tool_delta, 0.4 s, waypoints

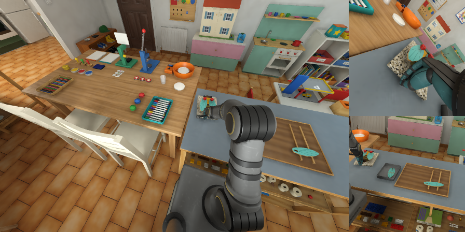R 211 654 477, -1 100 -1, 16 1 99, 0, tips 12 33 104, 17 39 101, 4 36 102. Base. Camera 672, 0 80 60, 100 0 0

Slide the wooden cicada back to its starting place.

R515545501499500500500t499504499i501510504m500505503
